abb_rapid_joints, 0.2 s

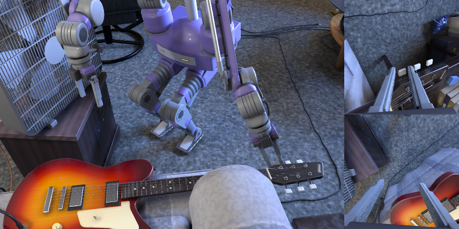R joints -24 34 93 -5 78 24, 536 70 200, 0 0 -100, 0 100 0, 80. L joints 44 39 141 -16 67 4, 276 647 31, -10 46 -88, -64 65 41, 28. Torso joints 73. Camera 962 801 828, -56 -49 -67, -63 78 -4
T_ROB_R: MoveAbsJ [-23.9,34.2,93.0,-5.5,77.8,24.4], vmax, fine, tool0;
T_ROB_R: g_MoveTo 80.0;
T_ROB_L: MoveAbsJ [44.2,39.4,140.5,-15.9,66.6,3.8], vmax, fine, tool0;
T_ROB_L: g_MoveTo 27.9;
Set_torso [73.1];

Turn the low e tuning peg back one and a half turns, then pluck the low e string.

T_ROB_L: MoveAbsJ [37.9,43.4,142.8,-34.0,71.2,12.0], vmax, fine, tool0;
